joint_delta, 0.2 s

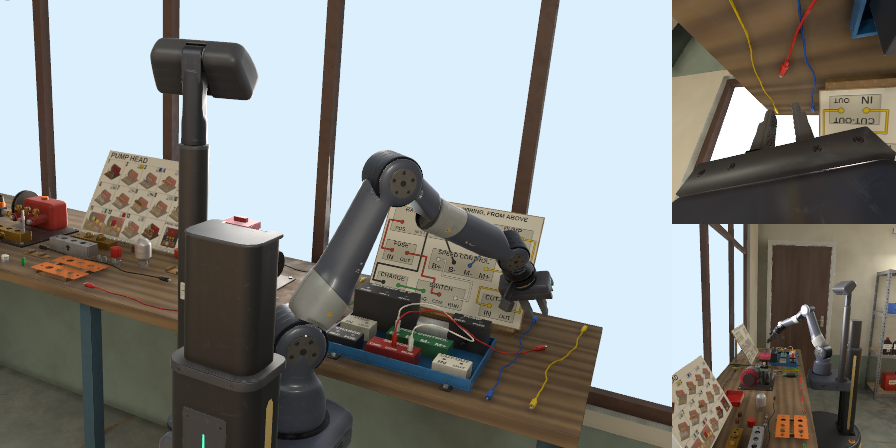R joints 43 34 79 24 30 117, 537 -390 106, 59 -27 -76, 5 95 -30, 25. Torso joints 364. Base. Camera -979 -548 674, 88 40 -26, 43 -90 7

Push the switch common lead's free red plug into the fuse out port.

R518554506678443487500 B500500500
